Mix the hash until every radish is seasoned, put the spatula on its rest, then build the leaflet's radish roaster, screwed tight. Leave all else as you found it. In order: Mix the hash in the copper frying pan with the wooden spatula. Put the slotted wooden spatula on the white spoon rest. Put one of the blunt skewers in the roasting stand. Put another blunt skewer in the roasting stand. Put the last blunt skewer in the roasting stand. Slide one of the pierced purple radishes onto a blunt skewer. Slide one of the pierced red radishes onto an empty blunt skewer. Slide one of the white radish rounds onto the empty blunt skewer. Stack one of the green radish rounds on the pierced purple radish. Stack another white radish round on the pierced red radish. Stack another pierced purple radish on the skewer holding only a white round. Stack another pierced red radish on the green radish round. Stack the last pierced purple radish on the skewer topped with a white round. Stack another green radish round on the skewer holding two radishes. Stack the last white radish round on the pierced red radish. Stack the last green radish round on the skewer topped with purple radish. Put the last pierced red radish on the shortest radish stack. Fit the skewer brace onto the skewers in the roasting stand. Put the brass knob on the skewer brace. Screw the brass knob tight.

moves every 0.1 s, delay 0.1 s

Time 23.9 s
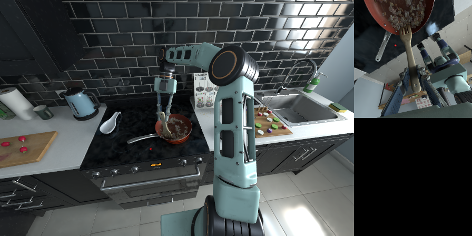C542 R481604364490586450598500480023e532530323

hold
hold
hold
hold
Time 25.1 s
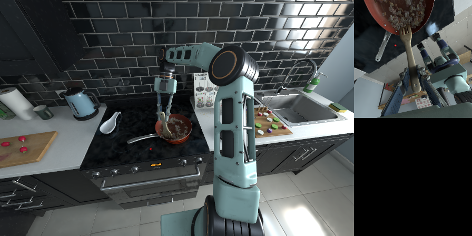C542 R481604364490586450598500480023e532530323

hold
hold
hold
hold
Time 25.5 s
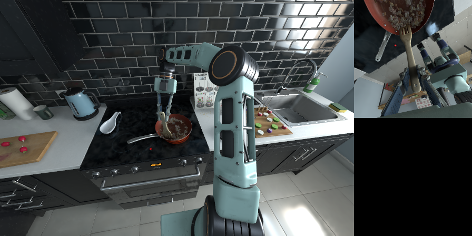C542 R481604364490586450598500480023e532530323

hold
hold
hold
hold
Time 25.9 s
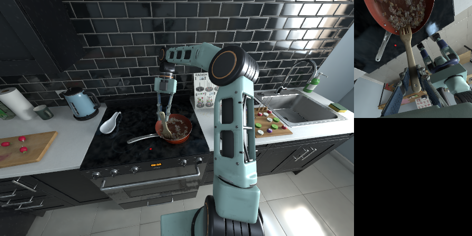C542 R481604364490586450598500480023e532530323

hold
hold
hold
hold
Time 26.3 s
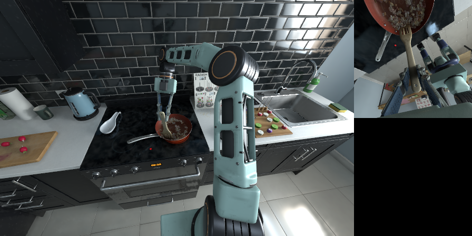C542 R481604364490586450598500480023e532530323

hold
hold
hold
hold
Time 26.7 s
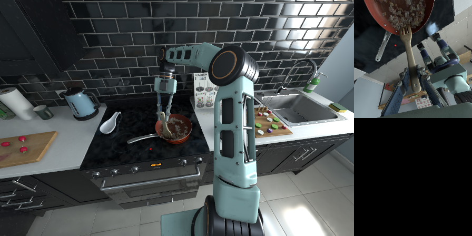C542 R481604364490586450598500480023e532530323

hold
hold
R499502510503507500500
R499503520505513499500
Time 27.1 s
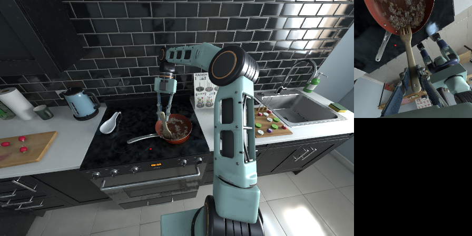C542 R481604364490586451598500479023e532530323

R501504525506512498500
R503505526507508498500
R505506526508505498500
R507506526508504497500
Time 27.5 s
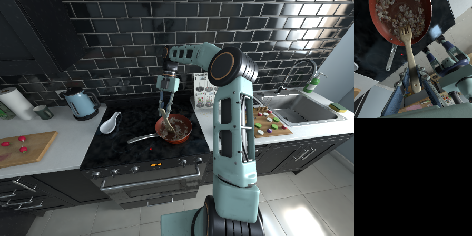C542 R482606375485591461593500464023e532531324

R507507526507503497500
R506507526507501497500
R503508525508498497500
R500508521508494497500
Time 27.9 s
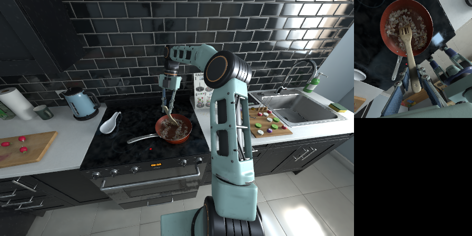C542 R485609386488595471592500462023e530533326

R491506510505489499500
R484503498503484500500
R488500490501478500500e493502501
R495497486498476500500e497502501
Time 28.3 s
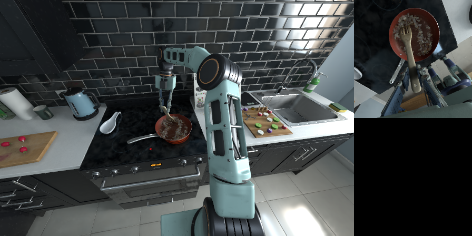C542 R481611389495597476598500480023e526535328

R492496482496484500500e496501501
R484494479494494500500e492500500
R482493476493499500500
R487492475492501500500
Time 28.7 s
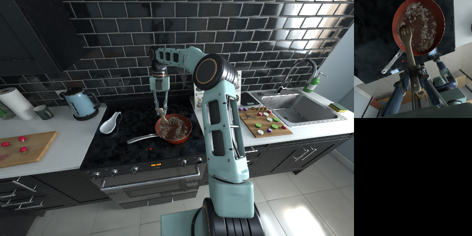C542 R476609381500595469600500500023e524536329

R495492475491503501500
R501492477491505501500
R508494478491507501500
R513494480491508500500
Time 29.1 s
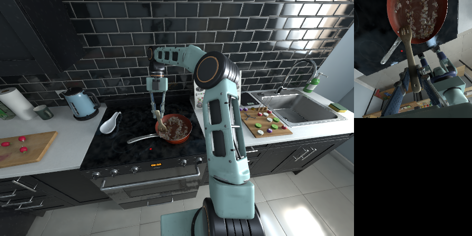C542 R474606371497591458600500494023e524534327

R521494483492507501500
R528496486493505501500
R536498491495501500500
R541499498497495500500e518500498
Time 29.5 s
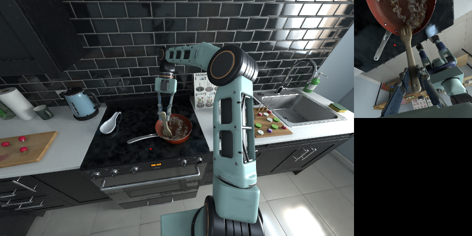C542 R484604364492586450599501485023e531530323

R545500504498485499500e514504502
R546501508500476499500e508505504
R541501509501471499500e503504503
R535501509502468499500e501503502
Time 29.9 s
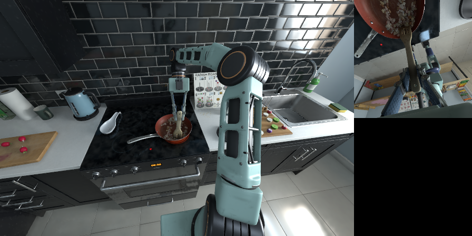C542 R504604365505585448599501510023e538530323

R525501512503469499500
R516502516503473500500
R503503520505480502500
R493505523506487503500
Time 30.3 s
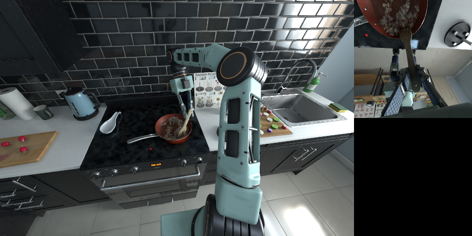C542 R513604371524587457586501550023e538531324

R488505524507492504500
R486506523507495504500
R487506523507497505500
R487507523506498505500
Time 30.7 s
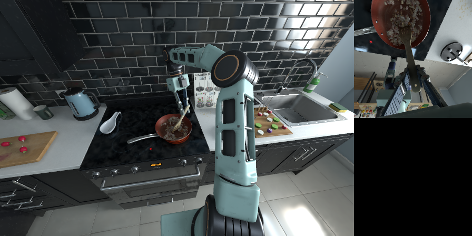C542 R508606381524592469580500560023e535533326

R487507523506499505500
R489507522507501504500
R497507518506506504500
R506506514505512504500
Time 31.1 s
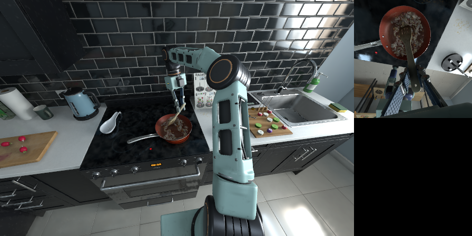C542 R504609391517596477580500560023e533537329

R512503504503518502500e515498497
R514499494500522500500
R513496488498520499500
R515496486496515499500
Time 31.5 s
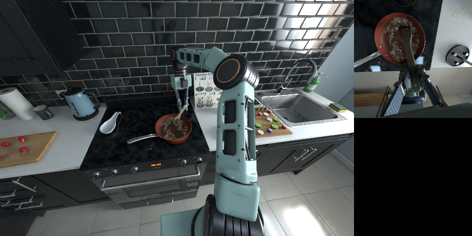C542 R508610391509597476594500535023e538536328

R518495484495507498500
R521493482493501498500
R518492480492499498500
R512493479492497498500
